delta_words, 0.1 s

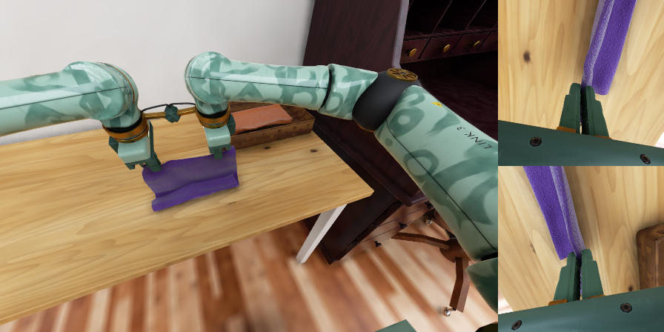R -85 322 361, -8 98 19, -30 -20 93, 4. L -235 321 315, -6 98 20, 30 21 -93, 4. Base. Head -14 46. Camera 1237, 0 72 70, 100 0 0

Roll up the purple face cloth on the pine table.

R right 7 down 3 near 20 tipaway 0 close 1 L right 6 down 3 near 21 tipaway 1 close 4 B500500500 E501500
